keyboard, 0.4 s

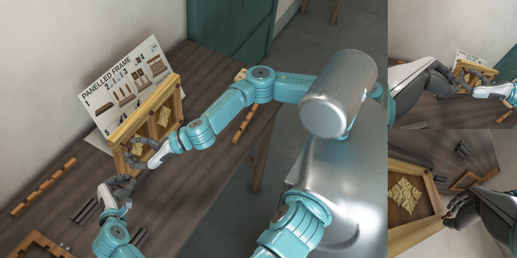R -184 995 788, -88 8 46, -33 59 -73, 26, tips 15 27 124, 24 67 126, 6 68 125. L -179 986 666, 51 37 78, 84 -4 -53, 4, tips 16 -37 125, 21 -56 125, 4 -56 125. Base. Camera 1239, 0 76 65, 100 0 0

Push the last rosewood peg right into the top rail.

R> d49 r12 w25 k1 q1 l3 z24 thumb 0 -8 0 index 0 8 0 middle 0 8 0 L> d17 r4 w29 i1 q1
